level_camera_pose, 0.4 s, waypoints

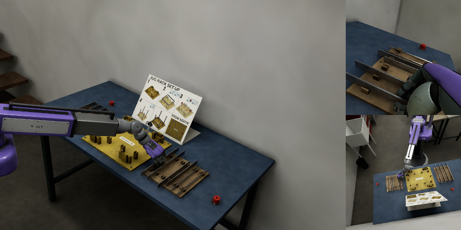R 31 1071 1376, 24 92 30, 77 0 -63, 14, tips 15 34 122, 21 62 123, 4 63 123, -12 62 120, -28 68 108. Base. Camera 1105, 4 50 86, 100 -9 0
R508768594524592530577500437014t500500500i500500500m500500500r500500500l500500500 B500500500

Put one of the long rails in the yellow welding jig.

R508770594524592530577500437006t500504500i500498499m500496500r500495500l500498500
